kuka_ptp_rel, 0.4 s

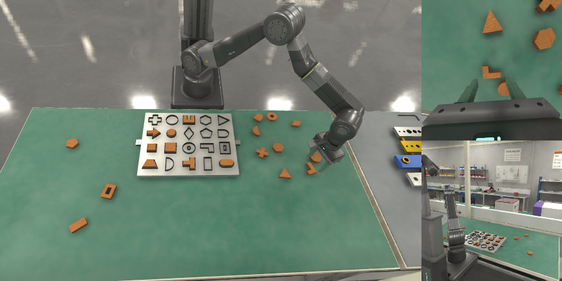R joints -49 56 56 0 68 121, 529 449 59, 0 0 -100, -95 -31 0, 62. Torso joints 422. Base. Camera 1004 -47 853, -59 9 -80, 6 100 7

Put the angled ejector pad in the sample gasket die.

PTP_REL {A1 -0.07, A2 2.16, A3 0.92, A4 0.00, A5 -3.09, A6 0.07}
